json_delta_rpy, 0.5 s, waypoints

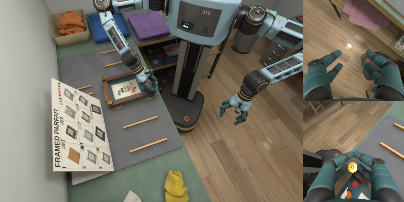R 382 -104 865, 6 66 -74, 100 -9 0, 0, tips 18 -5 130, 19 8 131, -19 16 131, -19 -21 131. L 402 313 905, 24 -4 -97, -17 -99 0, 55, tips 19 35 131, 19 -35 131, -19 -35 131, -19 35 131. Base. Camera 908 134 1636, -49 -24 -84, -43 90 -1

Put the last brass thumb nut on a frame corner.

{"right": {"position": {"x": 0.1, "y": 0.0, "z": -1.2}, "rotation": {"roll": 0.2, "pitch": 0.0, "yaw": 0.2}, "grip": 0.07, "thumb": {"thumb_x": 0.0, "thumb_y": -10.0, "thumb_z": 1.0}, "index": {"index_x": 0.0, "index_y": 8.7, "index_z": 0.8}, "middle": {"middle_x": 0.0, "middle_y": 2.9, "middle_z": 0.0}, "ring": {"ring_x": 0.0, "ring_y": 0.9, "ring_z": 0.0}}, "left": {"position": {"x": 0.5, "y": 0.1, "z": -0.3}, "rotation": {"roll": 0.2, "pitch": -0.1, "yaw": -0.5}, "grip": 0.50, "thumb": {"thumb_x": 0.0, "thumb_y": 0.2, "thumb_z": 0.0}, "index": {"index_x": 0.0, "index_y": -0.4, "index_z": 0.0}, "middle": {"middle_x": 0.0, "middle_y": -0.4, "middle_z": 0.0}, "ring": {"ring_x": 0.0, "ring_y": 0.4, "ring_z": 0.0}}}
